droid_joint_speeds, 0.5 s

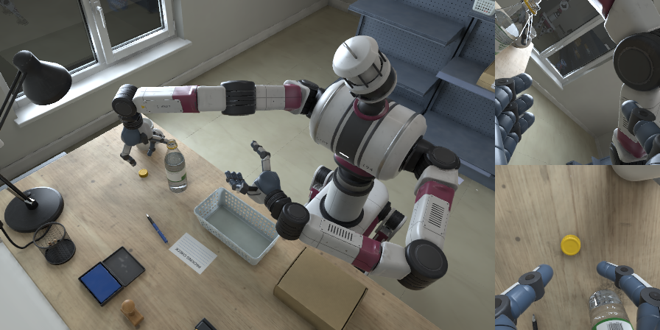R joints 134 1 -64 62 -127 82 -51, 640 -519 84, -1 0 -100, -100 5 1, 45, tips 0 -35 145, 23 101 130, 0 28 146, -23 101 130. L joints 104 21 98 92 -13 -38 67, 518 -173 222, -31 -95 -2, -56 16 81, 93, tips 0 56 146, 23 -54 147, 0 -54 147, -23 -54 147. Torso joints 123. Camera 1063 276 979, -53 -42 -74, -66 75 4

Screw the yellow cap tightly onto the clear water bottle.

[-0.04, 0.02, 0.03, -0.02, 0.01, -0.05, -0.07, 0.61, 0.000, 0.000, 0.000, 0.000, -0.001, -0.002, 0.000, 0.000, 0.000, 0.000, -0.001, -0.002, -0.22, -0.11, 0.05, 0.23, -0.37, 0.87, -0.41, 0.26, 0.000, 0.000, 0.000, 0.000, 0.000, 0.000, 0.000, 0.000, 0.000, 0.000, 0.000, 0.000, 0.000]
